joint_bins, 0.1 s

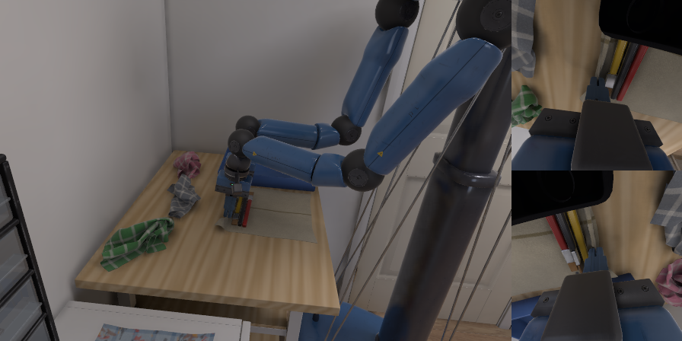R joints -11 8 91 -2 -91 -74, 508 -145 27, 13 -2 -99, 99 -9 13, 2. L joints -29 19 76 -3 -87 -67, 522 -15 28, 13 -1 -99, -99 10 -13, 2. Torso joints 780. Base. Camera 480 828 583, -3 -90 -44, -100 0 6

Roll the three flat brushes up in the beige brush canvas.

126 122 136 125 134 130 0 126 122 138 124 131 130 0 128 128 128 128
